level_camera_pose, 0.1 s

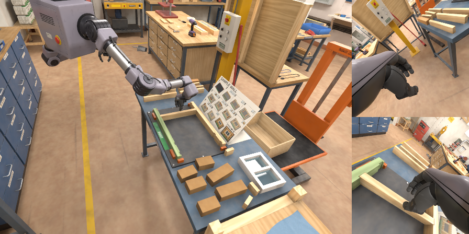R 86 807 1085, 0 100 0, -40 0 92, 28, tips 15 25 125, 22 68 125, 5 68 126, -11 40 66, -27 38 59. L -554 733 1599, 0 100 0, -92 0 -40, 35, tips 15 -22 124, 23 -72 125, 5 -72 125, -11 -40 66, -27 -38 59. Base. Camera 894, 5 64 77, 100 -8 0
R521702521500600500460500592028t500500500i500500500m500500500r500500500l500500500 L361683650500600500408500460035t500500500i500500500m500500500r500500500l500500500 B500500500

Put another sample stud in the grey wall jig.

R521702523500600500460500592029 Lt501501500i500501500
